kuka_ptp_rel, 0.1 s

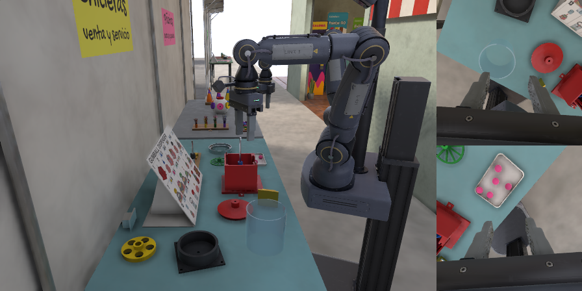R joints -20 11 -18 97 -17 73 32, 420 -259 300, 0 0 -100, -43 -90 0, 45. L joints -9 -7 -30 89 -22 89 26, 308 442 379, 0 0 -100, 74 -67 0, 53. Torso joints 501. Base. Camera 69 1226 641, 36 -87 -34, -93 -37 -2

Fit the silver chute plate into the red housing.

R: PTP_REL {A1 0.05, A2 0.03, A3 -0.02, A4 -0.03, A5 0.03, A6 -0.02, A7 -0.08}
L: PTP_REL {A1 -0.03, A2 0.00, A3 0.05, A4 0.01, A5 -0.02, A6 0.02, A7 0.08}
SET_base({forward 2.2, left 25.7, turn_left -2.69})
